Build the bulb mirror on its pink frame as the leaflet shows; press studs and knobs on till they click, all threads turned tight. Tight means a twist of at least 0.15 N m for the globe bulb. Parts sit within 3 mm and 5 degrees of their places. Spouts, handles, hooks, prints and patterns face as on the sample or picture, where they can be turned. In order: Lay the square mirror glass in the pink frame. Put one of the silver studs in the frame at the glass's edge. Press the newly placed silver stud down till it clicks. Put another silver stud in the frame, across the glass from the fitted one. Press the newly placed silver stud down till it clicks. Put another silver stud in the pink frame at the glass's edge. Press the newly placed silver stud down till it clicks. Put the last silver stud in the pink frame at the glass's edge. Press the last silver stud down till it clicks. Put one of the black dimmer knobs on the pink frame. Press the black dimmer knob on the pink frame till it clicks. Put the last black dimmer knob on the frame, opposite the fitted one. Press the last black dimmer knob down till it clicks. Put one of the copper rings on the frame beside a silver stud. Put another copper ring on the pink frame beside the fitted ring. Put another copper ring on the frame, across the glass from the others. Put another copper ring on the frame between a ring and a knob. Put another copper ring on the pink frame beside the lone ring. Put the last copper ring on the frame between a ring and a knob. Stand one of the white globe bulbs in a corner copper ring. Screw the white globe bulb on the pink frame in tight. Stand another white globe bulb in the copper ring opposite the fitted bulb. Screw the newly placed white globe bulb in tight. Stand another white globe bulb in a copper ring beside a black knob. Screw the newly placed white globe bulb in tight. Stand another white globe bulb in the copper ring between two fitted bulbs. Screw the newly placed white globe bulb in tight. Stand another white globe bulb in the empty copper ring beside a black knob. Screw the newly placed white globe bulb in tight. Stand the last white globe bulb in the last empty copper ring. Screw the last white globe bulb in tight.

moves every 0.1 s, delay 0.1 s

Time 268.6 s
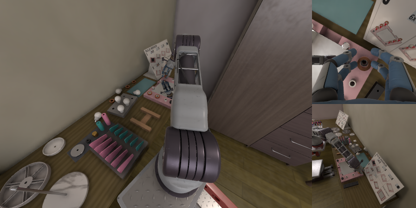C545 R522627468462593501505501600033t518476647i518524647m482525646r482475646e534540377

R500509500m500493499
R500508500r500507499
hold
hold
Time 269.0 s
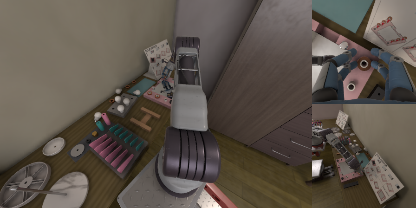C545 R522630468462593501505501600033t518476647i518524647m482525647r482475647e534541378

Rr500508498
R500500500m500492498
Rt500499500i500502500m500493498r500507498
Rt500495500i500505500m500497499r500502499
Rt500494500i500506500m500500499r500500499
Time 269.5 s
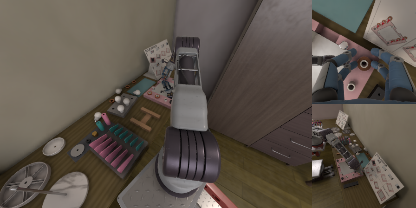C545 R522630468462593501505501600036t518474647i518526647m482525647r482475647e534541378

Ri500505500m500501499r500499499
Rm500502499r500499499
Rm500502499r500498499
Rm500503500r500497500
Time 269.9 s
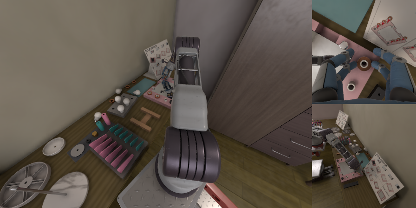C545 R522630468462593501505501600045t518470647i518531647m482527646r482473646e534541378

Rm500503501r500496501
R500498500
R499487499
R495475497500501500500m500501500
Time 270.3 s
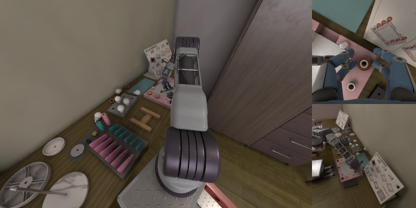C545 R522627468462592501505501600045t518470647i518531647m482530647r482470647e534540377

R481469487501502501500
R464471477501503503500
R453478469500504503500
R449489466500503502500
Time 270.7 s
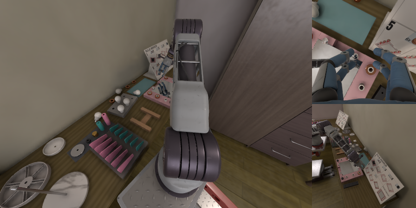C545 R505615457459591504510500600045t518470647i518531647m482531646r482469647e527520370

R447493465500502502500
R446496465500502502500
R446498465500502502500
R447498465
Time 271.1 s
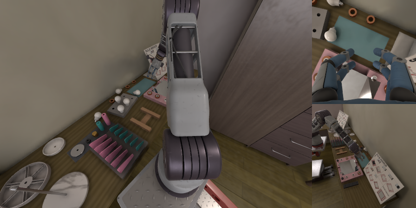C545 R484613444457590506512499599045t518470647i518531647m482531646r482469647e516505360

R447498465500501501500
R446499465500502502500
R446500465
R447501465500501502500
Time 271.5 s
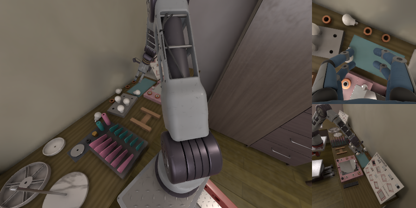C545 R461613428456589507515499599045t518470647i518531647m482531646r482469647e505497351

R446501465500501502500
R446502465500502502500
R447503465500502502500
R447505465500502502500
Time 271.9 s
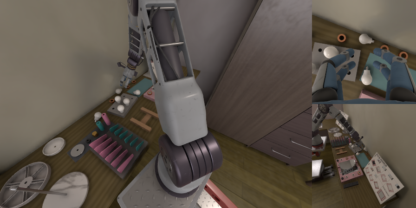C545 R437614413454588509517499598045t518470647i518531647m482531646r482469647e493493343

R448511465500502502500
R451518467500502503500
R460528474500503503500
R471533482500503503500
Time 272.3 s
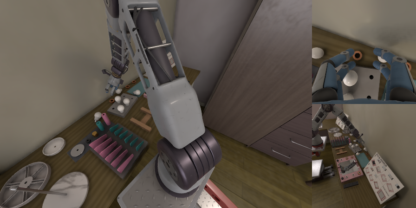C545 R416622399451587511521499598045t518470647i518531647m482531646r482469647e481496339

R485530490
R495521496
R499511500
R500504500
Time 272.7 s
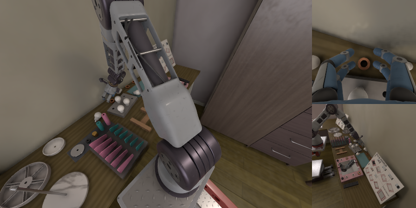C545 R412632396450586512522500597045t518470647i518531647m482531646r482469647e476501342

hold
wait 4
R500499500
hold
hold
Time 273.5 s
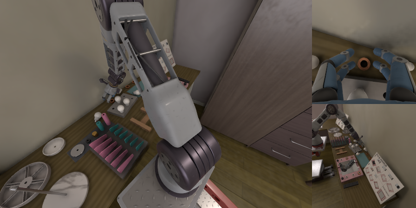C545 R412631396450586512522500597045t518470647i518531647m482531646r482469647e476501342

hold
R500505500
R501509500
R501511500
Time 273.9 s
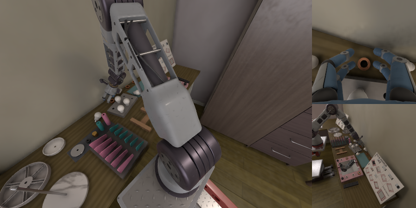C545 R413634396450586512522500597045t518470647i518531647m482531646r482469647e475502343

R500510499
R500507500
R500502500
hold
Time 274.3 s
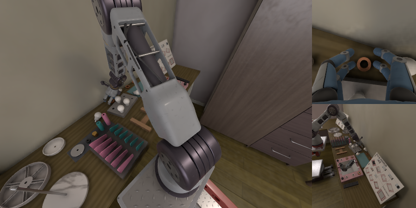C545 R413636396450586512522500597045t518470647i518531647m482531646r482469647e475504344

hold
Rt500504500i500496500m500497500r500504500
Rt500506500i500495500m500495500r500505500
Ri500495500r500505500
Rt500501500i500499500m500499500r500501500
Rt500506498i500492498m500493498r500508498
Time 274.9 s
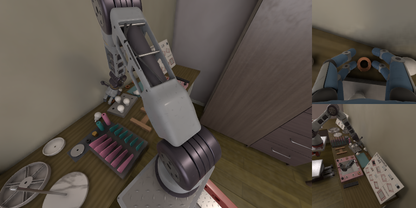C545 R413636396450586512522500597035t518475647i518526647m482527646r482474647e475504344

Rt500501500i500498500m500497500r500502500
Ri500499500
hold
R500498499t500499500m500497500r500502500
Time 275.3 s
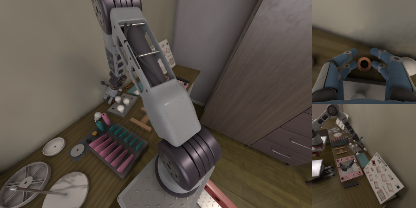C545 R413636396450586512522500597031t518476647i518524646m482526647r482474647e475504344

R500489499
R502477500500499500500m500497500r500503500
R511462500500497500500m500497500r500503499
R523452499500496500500m500496500r500504499
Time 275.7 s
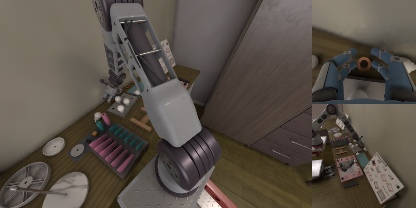C545 R414626396450586511520500598032t518476647i518524646m482526647r482474647e479498340

R539455498500494500500m500496499
R553467497499493499500r500504499
R563481497499494499500
R567491497500495500500m500496499
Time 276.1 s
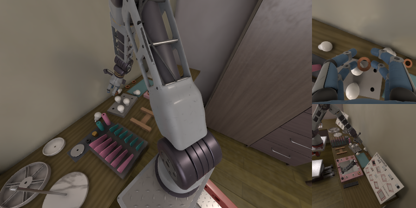C545 R432612395449586507513500599032t518476647i518524646m482526647r482474647e494486334

R568497497500495500500
R568499497500495499500m500495498r500505499
R569501497499495499500
R569501497499496500500
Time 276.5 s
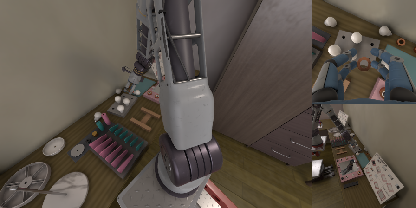C545 R465610393449586502504500600032t518476647i518524646m482525647r482474647e510482333

R568503497500496500500
R568504498500495499500m500495499r500506499
R568506498500494499500
R567510497500494500500
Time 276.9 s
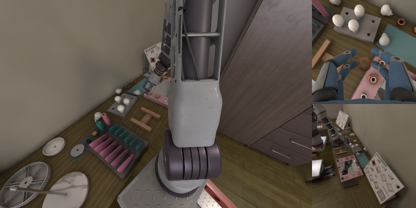C545 R491611392449586499498500600032t518476647i518524646m482525646r482474647e524482334

R559519497499493500500m500494499r500506498
R547526498499492500500
R527527499r500506498
R511522500500498499500
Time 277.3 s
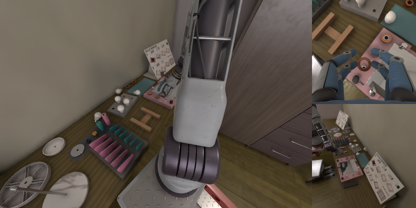C545 R515619390448585493488501599032t518476647i518524646m482526647r482475647e536489342

R502513500m500493499
Rr500506499
hold
Rm500492498
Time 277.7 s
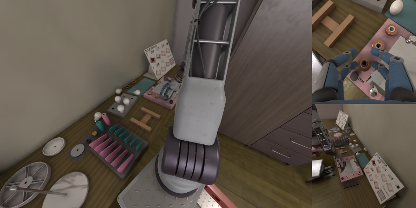C545 R516624390449585492487501599032t518476647i518524646m482526647r482475647e536491344

hold
Rr500507498
hold
hold
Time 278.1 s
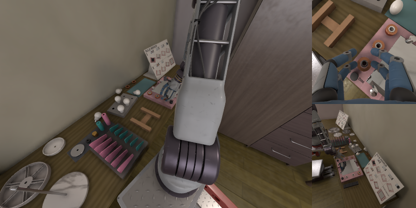C545 R516624390449585492487501599032t518476647i518524646m482525647r482475647e536491344

R500505501
R500509501
R500511500r500508498
R500510500m500492497
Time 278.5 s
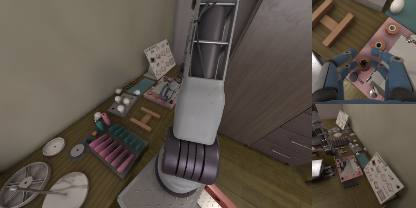C545 R516626390449585492487501599032t518476647i518524646m482525647r482475647e537492346

R500507500
hold
Rm500492498
hold
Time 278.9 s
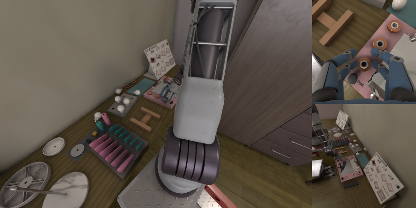C545 R516629390449586492487501599032t518476647i518524646m482525646r482475647e537493347

Rt500498500i500502500m500494498r500506498
Rt500494500i500506500m500498499r500502499
Rt500494500i500506500m500500499r500500499
Ri500505500m500501499r500500499
Rt500498500r500499499
Rm500502500r500499500
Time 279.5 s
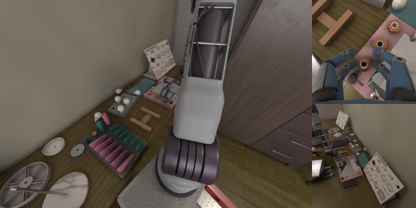C545 R516629390449585492487501599045t518470647i518530646m482527645r482473646e537493347

Rr500498500
Rm500503501r500497501
R500498500m500503501r500497501
R498488502501501500500r500497501
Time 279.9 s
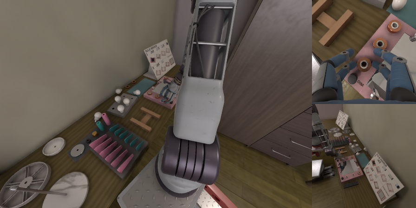C545 R516628390449585492487501599045t518469647i518531646m482529646r482471646e537493347

R493479507501502501500
R479483521502507504500
R464492537504512506500
R457496544504514508500
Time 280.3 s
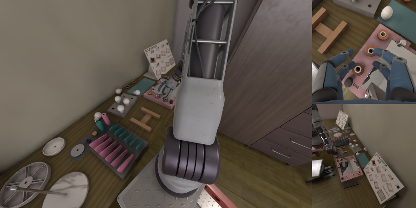C545 R507622400444583501497497600045t518469647i518531646m482530646r482469647e533491346

R456497545504514509500
R455499546505514509500
R455499547505514510500
R455499546504514511500
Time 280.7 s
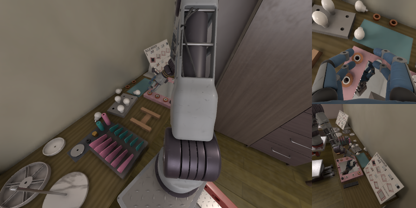C545 R487621420436575518519493598045t518469647i518531646m482530646r482469647e525497353

R456500546504514512500
R455501547504513512500
R455502547503513513500
R455505546503512514500
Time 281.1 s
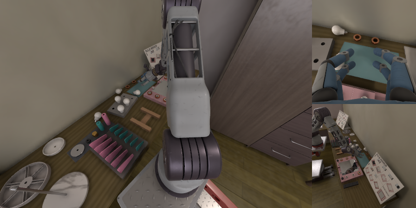C545 R467621440429562534538494592045t518469647i518531646m482530646r482469647e515507361

R457509545503511514500
R461513542502510513500
R467516535502509511500
R479518522502506507500
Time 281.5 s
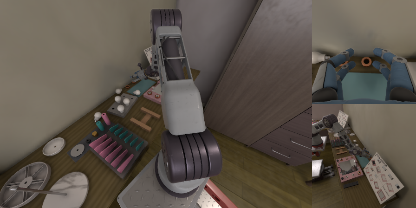C545 R450626458425547546552500585045t518469647i518531646m482530646r482469647e506522370

R491517510
R498511503501501501500
hold
hold
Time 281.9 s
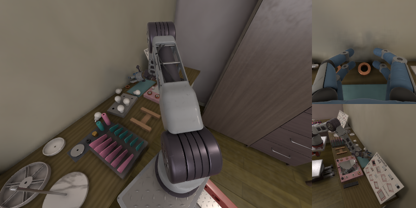C545 R448630461425545548554500584045t518469647i518531646m482530646r482469647e505528372

hold
hold
R501505500
R501511500
R501513500
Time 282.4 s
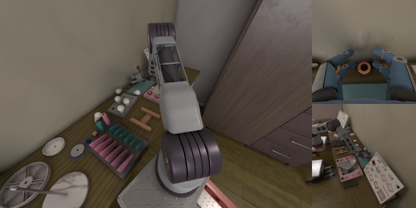C545 R448633461425545548554500584045t518469647i518531646m482530646r482469647e505529373

R500511500
R500507500
hold
hold
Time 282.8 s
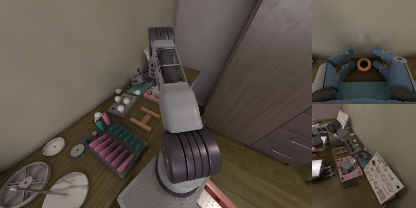C545 R448636461425545548554500584045t518469647i518531646m482530646r482469647e505532374

hold
Rt500504500i500497500m500497500r500504500
Rt500505500i500495500m500495500r500505500
Rt500505500r500505500
Rt500501500i500499500m500499500r500501500
Rt500507498i500490498m500490498r500511497
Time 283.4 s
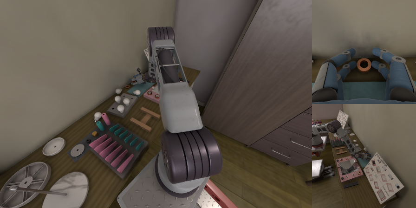C545 R448636461425545548554500584036t518474647i518527646m482526646r482473647e505532374

Rt500513496i500481494m500481494r500520493
Rt500517494i500476491m500475491r500526490
Rt500496502i500505502m500499501r500500501
R500498500
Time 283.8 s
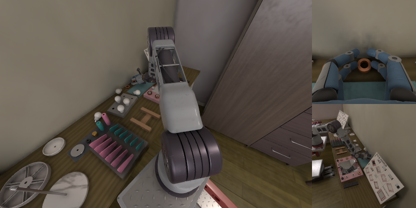C545 R448636461425545548554500584004t518488642i518508640m482525646r482476646e505532374

R500490500
R504480500499501500500
R519472499498504499500m500498499
R537469499498508498500m500497499r500503500
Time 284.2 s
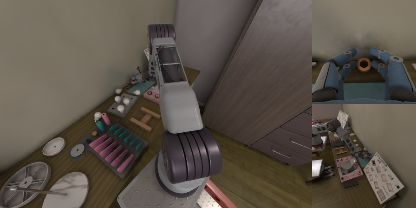C545 R449630461425545549555501583031t518476647i518524647m482526647r482474647e507525371

R550472499498511498500r500503499
R557479498498512498500m500497499
R561488497498513498500r500504499
R563495497498514498500
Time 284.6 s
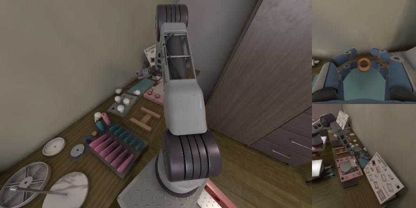C545 R476619460437549560570501571032t518476647i518524647m482526647r482474647e517512365

R564500498499515498500r500504499
R563500498500515499500m500496499
R563501497501514500500r500504499
R563501497501514500500
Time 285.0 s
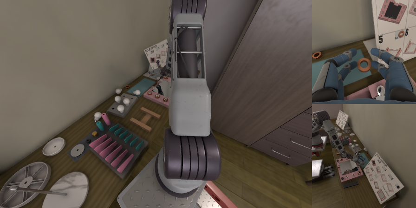C545 R500618459451550571582501557032t518476647i518524647m482526647r482474647e529508361

R563502498502515501500r500505499
R562503498502514501500m500495499
R558504497503513501500
R549505497503511501500
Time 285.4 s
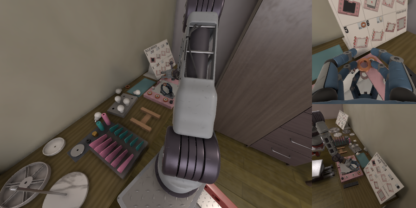C545 R528619458466548581592501538032t518476647i518524647m482526647r482474647e540508360

R531509498502507501500
R513512500r500506499
R503509500500501500500m500494498r500506498
hold
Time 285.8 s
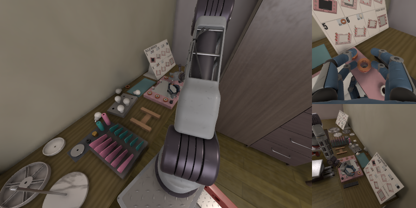C545 R539623458472545585595501531032t518476647i518524647m482526647r482475647e545511361

R500500500
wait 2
Rm500494499r500506499
hold
Rm500493499r500507499
hold
R500504500
R500509501
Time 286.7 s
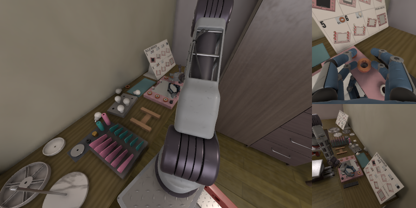C545 R539625458473545585595501530032t518476647i518524647m482525647r482475647e545512361

R499511501r500507498
R499510500
R500506499m500492498
Rr500507498
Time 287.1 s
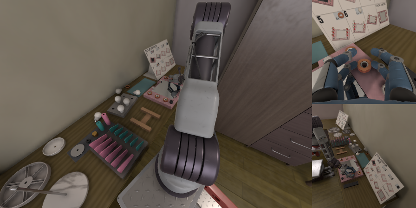C545 R539628458472545585595501530032t518476647i518524647m482525647r482475647e545515363

hold
hold
Rt500497500i500503500m500495498r500504499
Rt500493500i500507500m500499498r500500499
Rm500500499r500499499
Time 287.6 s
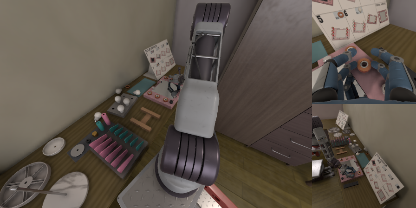C545 R539628458472545585595501530040t518472647i518528647m482526646r482474646e545515363

Rm500501499r500499499
Rm500501500r500499500
Rm500502500r500498500
Rm500503501r500497501
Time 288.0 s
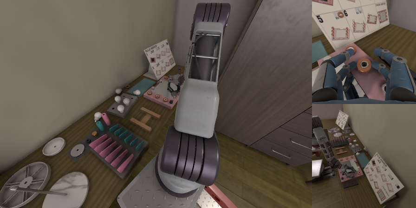C545 R539628458472545585595501530046t518469647i518531647m482527646r482472646e545515363

Rm500504501r500497501
R499494500
R496484500
R483480498499497499500r500499500
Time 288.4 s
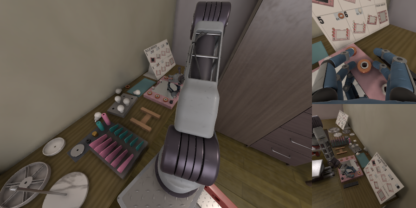C545 R539625458473545585595501530046t518469647i518531647m482530647r482470647e544512362

R462487495497493498500
R446494493496490497500
R440497492496489497500
R440498491496489497500
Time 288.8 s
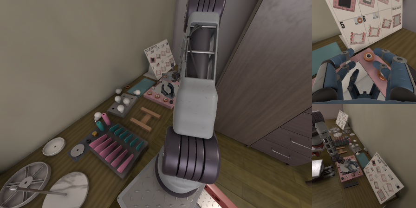C545 R518621455464550578591499542046t518469647i518531647m482531647r482469647e534506360

R440498491497488498500
R439499491497488498500
R440500492497488499500
R440500491498488499500
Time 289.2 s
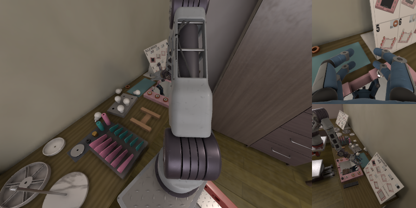C545 R491621451452555569582499558046t518469647i518531647m482531647r482469647e521504359

R440500491498488499500
R440500491499487500500
R440501491499487501500
R440504491499488501500
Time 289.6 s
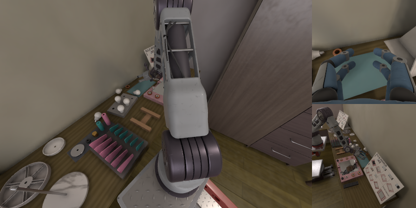C545 R465621447441557558570500572046t518469647i518531647m482531647r482469647e509506359

R441508491500488501500
R445511492501488501500
R452514492501490501500
R465515494500493501500
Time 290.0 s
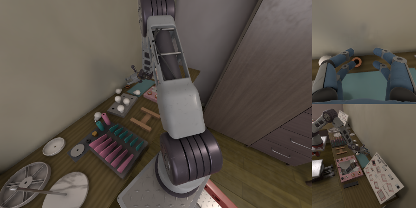C545 R441626443432556547557500582046t518469647i518531647m482531647r482469647e498512361

R483516497500496501500
R495512499
R499506500
hold
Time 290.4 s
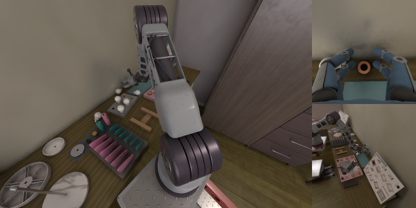C545 R436631442430555545554500584046t518469647i518531647m482531647r482469647e495516363

hold
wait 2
R501505500
R501509499
R501511499
